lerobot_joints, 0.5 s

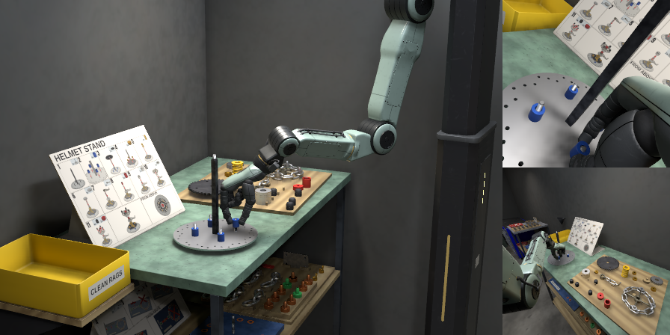R joints -61 10 92 -23 -69 45, 403 475 55, 0 10 -99, 94 34 4, 6, tips 20 38 148, 21 71 150, 8 54 76, -13 52 68. Torso joints 777. Camera -607 2163 763, 48 -84 -27, -87 -49 0
{"j1.pos": -61.4, "j2.pos": 9.6, "j3.pos": 91.8, "j4.pos": -22.8, "j5.pos": -68.9, "j6.pos": 45.2, "grip.pos": 5, "thumb_x.pos": 20.4, "thumb_y.pos": 37.9, "thumb_z.pos": 148.4, "index_x.pos": 21.5, "index_y.pos": 71.5, "index_z.pos": 150.4, "middle_x.pos": 8.1, "middle_y.pos": 54.1, "middle_z.pos": 76.0, "ring_x.pos": -13.3, "ring_y.pos": 52.1, "ring_z.pos": 67.8, "t1.pos": 777.1}

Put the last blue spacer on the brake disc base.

{"j1.pos": -61.5, "j2.pos": 9.3, "j3.pos": 89.8, "j4.pos": -23.3, "j5.pos": -66.7, "j6.pos": 46.3, "grip.pos": 9, "thumb_x.pos": 20.0, "thumb_y.pos": 33.6, "thumb_z.pos": 148.6, "index_x.pos": 21.5, "index_y.pos": 75.7, "index_z.pos": 150.3, "middle_x.pos": 8.1, "middle_y.pos": 54.1, "middle_z.pos": 75.9, "ring_x.pos": -13.3, "ring_y.pos": 52.2, "ring_z.pos": 67.8, "t1.pos": 777.1}
